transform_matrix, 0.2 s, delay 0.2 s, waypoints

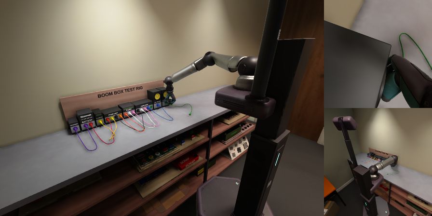R 694 69 30, 30 41 -86, -14 -87 -47, 0, tips 16 36 105, 19 57 107, 7 45 63, -10 44 56, -22 42 51. Base. Camera -317 828 515, 76 -53 -38, -58 -81 -3
matrix: 0.945 -0.141 0.296 0.694 -0.260 -0.872 0.415 0.069 0.200 -0.469 -0.860 0.030; gripper: 0.000; thumb: 0.016 0.036 0.105; index: 0.019 0.057 0.107; middle: 0.007 0.045 0.063; ring: -0.010 0.044 0.056; little: -0.022 0.042 0.051
base: 0.000 0.000 0.000

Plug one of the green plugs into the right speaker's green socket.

matrix: 0.940 -0.163 0.299 0.708 -0.281 -0.868 0.409 0.069 0.193 -0.469 -0.862 0.032; thumb: 0.023 0.062 0.087; index: 0.025 0.032 0.087; middle: 0.007 0.045 0.062; little: -0.022 0.042 0.050
base: 0.000 -0.001 0.000
